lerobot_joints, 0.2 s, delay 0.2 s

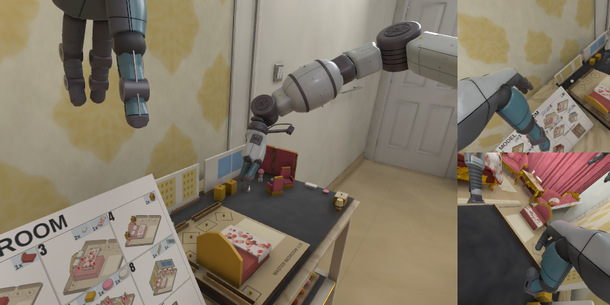R joints 135 30 -129 92 -23 48 73, 695 -22 894, 10 16 -98, -56 83 8, 31, tips 24 23 135, 23 95 140, 8 54 93. L joints 90 108 -32 132 98 -74 33, 464 451 1229, 0 0 -100, -100 0 0, 119, tips 22 14 152, 30 -130 154, 6 -130 154. Torso joints 423. Base. Camera 130 564 1287, 70 -63 -34, -65 -76 5
{"right_j1.pos": 134.7, "right_j2.pos": 30.0, "right_j3.pos": -129.4, "right_j4.pos": 91.7, "right_j5.pos": -22.7, "right_j6.pos": 48.1, "right_j7.pos": 73.3, "right_grip.pos": 26, "right_thumb_x.pos": 23.5, "right_thumb_y.pos": 23.3, "right_thumb_z.pos": 134.5, "right_index_x.pos": 23.4, "right_index_y.pos": 94.7, "right_index_z.pos": 140.1, "right_middle_x.pos": 8.4, "right_middle_y.pos": 54.0, "right_middle_z.pos": 93.1, "left_j1.pos": 90.1, "left_j2.pos": 107.9, "left_j3.pos": -32.1, "left_j4.pos": 132.1, "left_j5.pos": 98.1, "left_j6.pos": -74.3, "left_j7.pos": 32.5, "left_grip.pos": 100, "left_thumb_x.pos": 21.5, "left_thumb_y.pos": 13.7, "left_thumb_z.pos": 151.9, "left_index_x.pos": 29.9, "left_index_y.pos": -129.7, "left_index_z.pos": 153.6, "left_middle_x.pos": 5.8, "left_middle_y.pos": -130.2, "left_middle_z.pos": 154.5, "t1.pos": 423.1, "forward.pos": 0.0, "left.pos": 0.0, "turn_left.pos": 0.0}

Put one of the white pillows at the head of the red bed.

{"right_j1.pos": 129.7, "right_j2.pos": 31.5, "right_j3.pos": -124.9, "right_j4.pos": 83.5, "right_j5.pos": -27.4, "right_j6.pos": 56.9, "right_j7.pos": 67.7, "right_grip.pos": 24, "right_thumb_x.pos": 24.6, "right_thumb_y.pos": 26.1, "right_thumb_z.pos": 135.4, "right_index_x.pos": 24.2, "right_index_y.pos": 91.3, "right_index_z.pos": 138.2, "right_middle_x.pos": 8.4, "right_middle_y.pos": 55.0, "right_middle_z.pos": 92.7, "left_j1.pos": 90.1, "left_j2.pos": 108.1, "left_j3.pos": -32.4, "left_j4.pos": 132.2, "left_j5.pos": 98.1, "left_j6.pos": -74.1, "left_j7.pos": 32.5, "left_grip.pos": 100, "left_thumb_x.pos": 21.5, "left_thumb_y.pos": 13.7, "left_thumb_z.pos": 151.9, "left_index_x.pos": 29.9, "left_index_y.pos": -129.7, "left_index_z.pos": 153.6, "left_middle_x.pos": 5.8, "left_middle_y.pos": -130.2, "left_middle_z.pos": 154.5, "t1.pos": 424.4, "forward.pos": 0.0, "left.pos": 0.0, "turn_left.pos": 0.0}
